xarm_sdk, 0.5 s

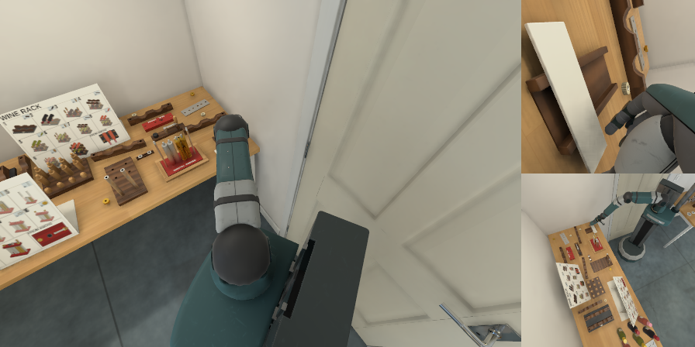R 437 -625 24, -20 -47 -86, 91 -41 2, 36, tips 15 12 124, 15 82 125, 6 43 74. Base. Head -65 55. Camera -30 107 940, 24 -52 -82, -91 -42 0
arm.set_servo_cartesian([436.7, -624.7, 24.1, 178.9, 30.7, 65.1])
arm.set_gripper_position(315)
arm.move_thumb(14.5, 12.0, 124.2)
arm.move_index(14.7, 81.8, 125.5)
arm.move_middle(6.2, 43.4, 73.8)
base.move(0.0, 0.0, 0.0)
head.move(-65.4, 54.8)

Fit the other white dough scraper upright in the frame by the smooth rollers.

arm.set_servo_cartesian([437.1, -623.5, 18.9, 178.8, 30.8, 65.0])
arm.set_gripper_position(241)
arm.move_thumb(15.5, 18.0, 124.2)
arm.move_index(15.7, 76.8, 125.5)
arm.move_middle(6.3, 43.2, 73.2)
base.move(-0.2, 0.0, 0.0)
